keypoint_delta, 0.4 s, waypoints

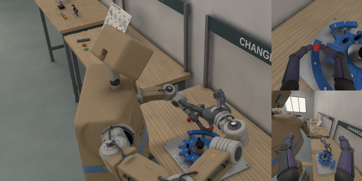R 178 727 1042, -29 7 95, 96 -2 29, 126, tips 0 -74 146, 0 74 147. L 312 1270 1516, 70 65 -31, -41 0 -91, 16, tips 0 16 146, 0 -17 146. Base. Camera 1365, -4 55 84, 100 7 0

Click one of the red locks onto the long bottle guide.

R499500500500500501500499501 L464495522507500513494500485t500490497i500513496 B500500500
